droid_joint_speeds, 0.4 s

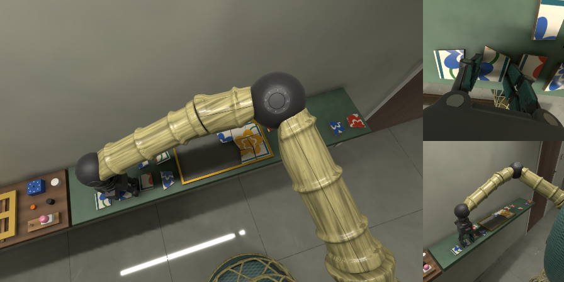R joints 117 -1 67 93 118 68 -83, 631 263 22, 0 0 -100, -25 -97 0, 54. Torso joints 505. Base. Camera 320 42 856, 39 -13 -91, -39 -92 -4

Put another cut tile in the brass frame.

[0.01, 0.00, 0.01, 0.00, 0.01, 0.01, 0.00, 0.56, 0.000, 0.000, 0.000, 0.000]
